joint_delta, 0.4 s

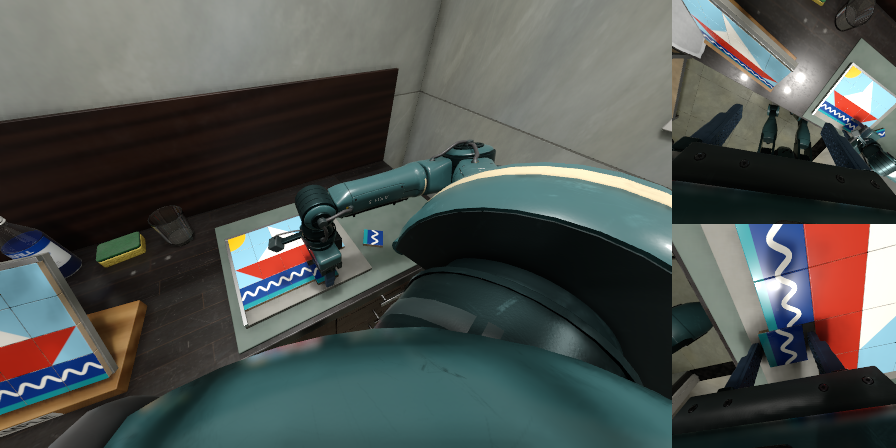R joints 55 64 -75 131 -114 89 -7, 321 -243 34, 2 -4 -100, 95 -30 3, 64. L joints 122 27 -94 82 -63 105 -122, 462 122 375, 0 0 -100, 1 -100 0, 110. Torso joints 442. Base. Head -45 46. Camera 87 -56 501, 49 -49 -72, -70 -71 0

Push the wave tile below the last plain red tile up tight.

R494512498525464490516497 L500500500501500500501500 B500500500
